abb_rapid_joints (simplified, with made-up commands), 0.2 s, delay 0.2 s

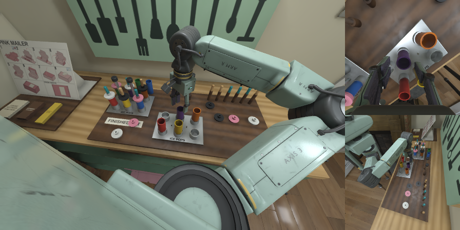R joints 41 106 -69 124 -65 98 -65, 552 154 141, 0 0 -100, -45 -89 0, 55. Torso joints 611. Base. Head 26 52. Camera 223 33 514, 55 27 -79, 44 -90 0
MoveAbsJ [40.8,106.1,-68.6,123.8,-64.5,97.8,-65.4], v10, fine, tool0;
g_MoveTo 54.6;
Set_torso [611.4];
Set_base [0.0,0.0,0.0];
Set_head [26.0,52.0];

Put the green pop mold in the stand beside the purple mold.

MoveAbsJ [28.7,110.4,-72.0,111.0,-64.2,98.2,-62.9], v300, fine, tool0;
g_MoveTo 57.5;
